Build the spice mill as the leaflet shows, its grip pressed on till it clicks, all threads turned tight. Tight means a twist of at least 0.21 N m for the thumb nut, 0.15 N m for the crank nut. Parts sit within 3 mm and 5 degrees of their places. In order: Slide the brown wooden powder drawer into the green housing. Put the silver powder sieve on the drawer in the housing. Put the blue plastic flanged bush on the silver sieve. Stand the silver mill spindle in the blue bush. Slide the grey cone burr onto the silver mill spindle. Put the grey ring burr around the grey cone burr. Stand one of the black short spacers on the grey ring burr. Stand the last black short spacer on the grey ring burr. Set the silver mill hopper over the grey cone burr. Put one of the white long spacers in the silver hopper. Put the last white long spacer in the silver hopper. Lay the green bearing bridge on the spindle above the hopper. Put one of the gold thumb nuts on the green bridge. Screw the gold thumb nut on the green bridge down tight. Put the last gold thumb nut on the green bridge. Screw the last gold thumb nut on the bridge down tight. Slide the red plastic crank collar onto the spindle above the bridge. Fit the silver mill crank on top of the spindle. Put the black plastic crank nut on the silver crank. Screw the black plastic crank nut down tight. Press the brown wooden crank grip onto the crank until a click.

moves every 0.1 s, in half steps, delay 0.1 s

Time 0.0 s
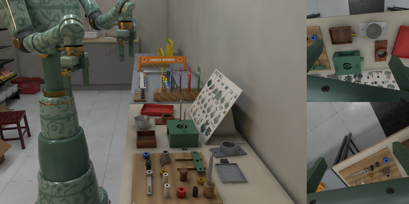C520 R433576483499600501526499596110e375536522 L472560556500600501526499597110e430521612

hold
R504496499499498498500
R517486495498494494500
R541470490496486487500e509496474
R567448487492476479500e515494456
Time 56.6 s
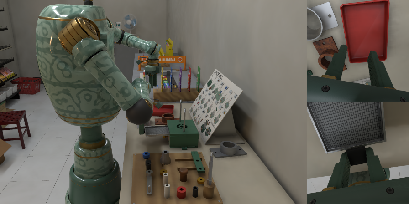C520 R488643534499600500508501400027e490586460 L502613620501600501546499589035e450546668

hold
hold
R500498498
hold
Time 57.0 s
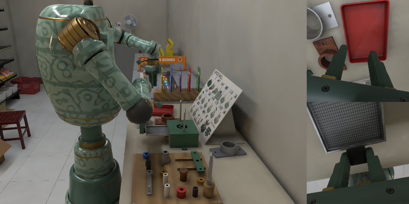C520 R489643535499600501505501400027e490586462 L502613620501600501546499589035e450546668

hold
R516500503500500502500
R534502503500500506500
R550500504
R560500503
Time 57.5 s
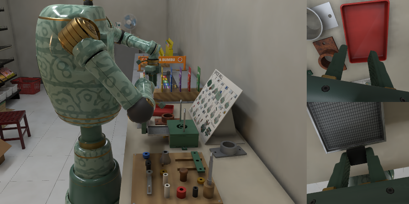C520 R494643535497600500505500400027e492585463 L502613620501600501546499589035e450546668

R566500503
R566498503e511492513
R562498503
R558498502
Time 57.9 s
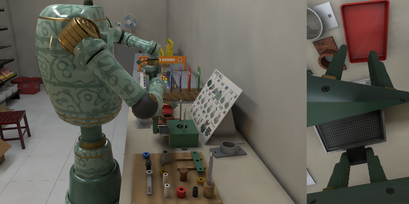C520 R508643536496600500505501400027e495582465 L502613620501600501546499589035e450546668

R548498502500500496500
R532500501500500492500
R516500501
hold
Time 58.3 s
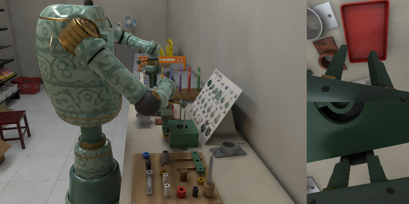C520 R516644536498600500505501400027e497581467 L502613620501600501546499589035e450546668

hold
hold
R508498500500500496515
hold
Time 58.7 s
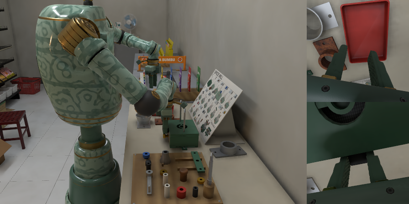C520 R516644536499600500505500400032e497581467 L502613620501600501546499589035e450546668

hold
R498500498
R488490497
R474470499
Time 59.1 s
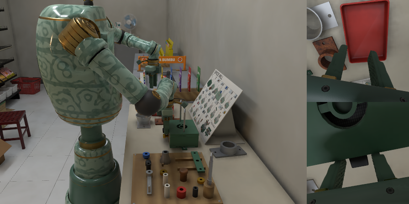C520 R517644536500600500505500400042e497581467 L502613620501600501546499589035e450546668

R464452488500496500500
R461442472500486500500
R460456446500472502500
R463490420498458502500
